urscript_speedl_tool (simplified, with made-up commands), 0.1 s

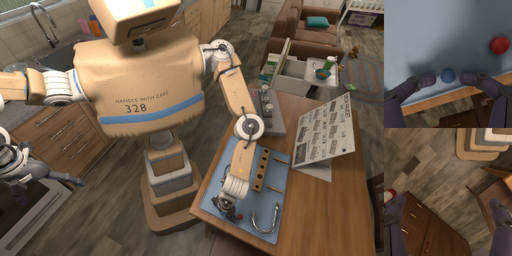R -401 500 201, 0 100 0, 94 0 33, 126, tips 0 -74 146, 0 74 147. L 121 902 259, 0 100 0, 70 0 -72, 32, tips 0 24 130, 0 -24 130. Base. Camera 1663, -2 76 65, 100 2 0

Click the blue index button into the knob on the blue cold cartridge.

right: speedl(in_tool([0.000, 0.000, 0.000, 0.00, 0.00, 0.00]), a=5)
right: rq_move(0)
right: set_thumb([0.000, 0.000, 0.000])
right: set_index([0.000, 0.000, 0.000])
left: speedl(in_tool([0.000, 0.000, 0.000, 0.00, 0.00, 0.00]), a=5)
left: rq_move(209)
left: set_thumb([0.000, 0.000, 0.000])
left: set_index([0.000, 0.000, 0.000])
set_base([0.000, 0.000, 0.00])
